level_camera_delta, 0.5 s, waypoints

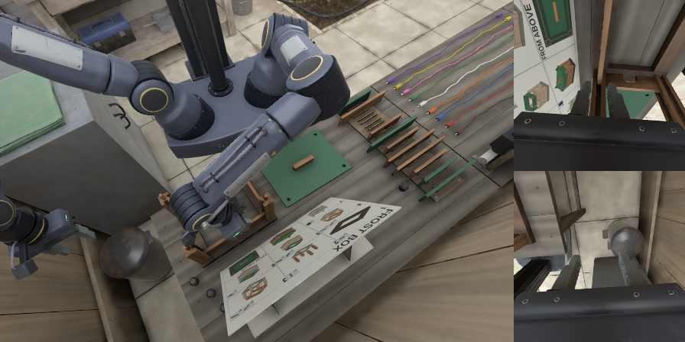R -494 576 122, 0 100 0, -84 0 -54, 56. L -90 627 191, 29 94 19, -54 0 84, 23. Base. Camera 777, -8 88 46, 100 9 0

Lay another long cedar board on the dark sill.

R500500500500500500500 L567404524500500500500 B500500500
